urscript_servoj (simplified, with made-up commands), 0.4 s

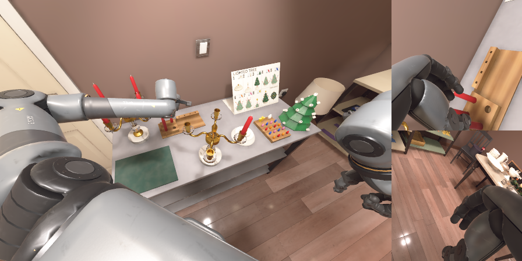R joints 105 91 -96 131 -91 114 -28, 358 -287 340, 0 -5 -100, -13 -99 5, 37, tips 16 20 123, 26 73 124, 6 74 125, -13 41 66. L joints 35 87 -52 125 39 -72 76, 546 348 225, -4 16 -99, -95 -32 -1, 33, tips 17 -22 123, 26 -71 125, 6 -71 124, -13 -40 66. Torso joints 715. Base. Head 24 50. Camera 120 32 685, 59 26 -77, 41 -91 0
right: servoj([1.8257, 1.5832, -1.6835, 2.2841, -1.5868, 1.9977, -0.4896])
right: rq_move(156)
right: set_thumb([0.016, 0.020, 0.123])
right: set_index([0.026, 0.073, 0.124])
right: set_middle([0.006, 0.074, 0.125])
right: set_ring([-0.013, 0.041, 0.066])
left: servoj([0.6170, 1.5128, -0.9070, 2.1829, 0.6813, -1.2485, 1.3204])
left: rq_move(168)
left: set_thumb([0.017, -0.022, 0.123])
left: set_index([0.026, -0.071, 0.125])
left: set_middle([0.006, -0.071, 0.124])
left: set_ring([-0.013, -0.040, 0.066])
set_torso([0.715])
set_base([0.000, 0.000, 0.0000])
set_head([0.4250, 0.8732])

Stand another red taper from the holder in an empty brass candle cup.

right: set_thumb([0.017, 0.019, 0.123])
right: set_ring([-0.013, 0.040, 0.066])
left: servoj([0.5645, 1.4573, -0.9376, 2.0159, 0.6299, -1.3263, 1.4557])
left: set_index([0.025, -0.072, 0.125])
set_head([0.4232, 0.8732])
